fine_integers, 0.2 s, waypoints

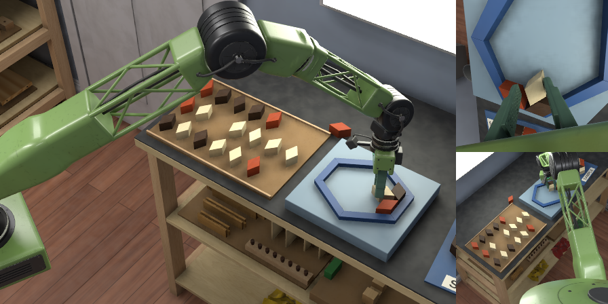R 993 -284 67, -12 -17 -98, 56 80 -21, 39. Base. Camera 121 -1264 1485, 30 64 -70, 89 -46 -4
99341,-28364,6734,-9190,-29201,3093,3923,0,0,0

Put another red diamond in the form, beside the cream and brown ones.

99702,-30028,6703,-9202,-29195,3261,3866,4,17,2
